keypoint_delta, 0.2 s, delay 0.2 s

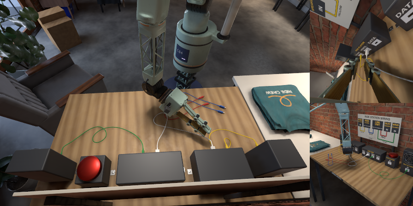R 232 672 312, 74 34 -58, -40 92 2, 23. Camera 770, -1 82 58, 100 1 0

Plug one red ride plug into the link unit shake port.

R499486511531532581520522555
